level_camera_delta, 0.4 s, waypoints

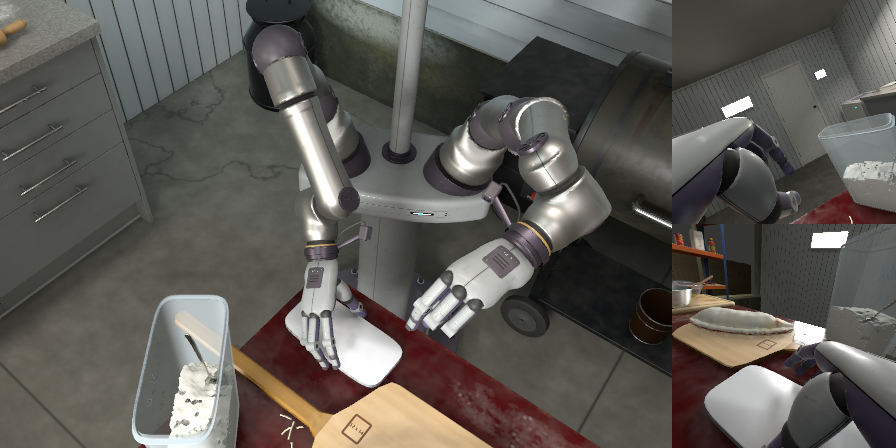R 27 1023 630, 41 86 -30, -41 -12 -90, 106, tips 19 -12 136, 30 126 131, 6 126 131, -17 108 132. L 122 708 457, -53 82 -22, 56 53 64, 3, tips 16 -33 137, 24 -69 138, 6 -36 99, -11 -31 88. Camera 1902, 0 75 66, 100 -1 0

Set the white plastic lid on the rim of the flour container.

R501502500500500500500t491506501i500500500m500500500r500496501 L500500500500500500499t501500500m500500500r500500500
